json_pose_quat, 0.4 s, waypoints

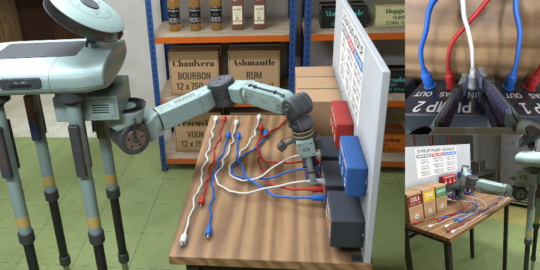R 816 -129 68, 21 -2 -98, 7 100 0, 17. Base. Camera 581 -1541 889, -6 90 -42, 100 5 -5
{"arm": {"position": [0.816, -0.129, 0.068], "rotation": [0.108, 0.034, 0.994, -0.005], "gripper": 0.017}, "base": [0.000, 0.000, 0.000]}

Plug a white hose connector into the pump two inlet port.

{"arm": {"position": [0.816, -0.128, 0.068], "rotation": [0.105, 0.034, 0.994, -0.005], "gripper": 0.030}}
